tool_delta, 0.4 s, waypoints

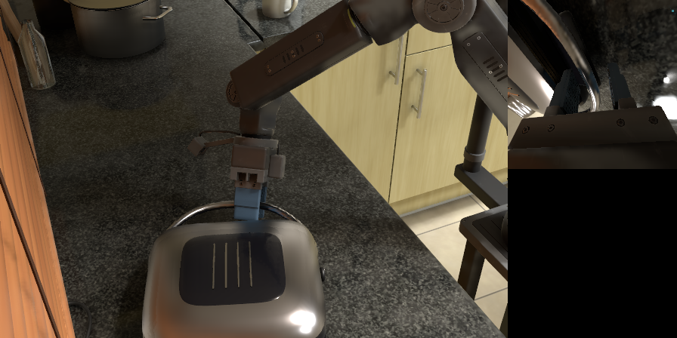R -34 677 765, -13 82 -56, 16 58 80, 40. Camera 728, -2 61 79, 100 4 0

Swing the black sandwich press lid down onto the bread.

R500497451500500500529
